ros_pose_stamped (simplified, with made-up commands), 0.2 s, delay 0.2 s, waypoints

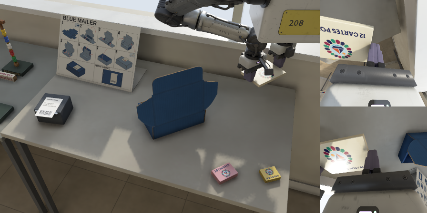R -164 -82 985, 1 -1 -100, 57 -83 1, 0. L -258 53 987, -1 1 -100, -56 83 1, 0. Base. Camera 849 -371 1778, -72 -5 -69, -5 100 -2
right_pose: {position: {x: -0.1644, y: -0.0816, z: 0.9853}, orientation: {x: 0.955, y: 0.296, z: 0.003, w: 0.005}}
right_gripper: {position: 0.0000}
left_pose: {position: {x: -0.2584, y: 0.0534, z: 0.9867}, orientation: {x: 0.294, y: -0.956, z: -0.006, w: 0.003}}
left_gripper: {position: 0.0000}
base: {forward: 0.0000, left: 0.0000, turn_left: 0.000}

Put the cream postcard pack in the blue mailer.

right_pose: {position: {x: -0.1671, y: -0.0817, z: 0.9864}, orientation: {x: 0.954, y: 0.300, z: -0.002, w: 0.000}}
right_gripper: {position: 0.0004}
left_pose: {position: {x: -0.2579, y: 0.0493, z: 0.9873}, orientation: {x: 0.299, y: -0.954, z: -0.001, w: 0.003}}
left_gripper: {position: 0.0002}
base: {forward: -0.0175, left: -0.0589, turn_left: 0.012}
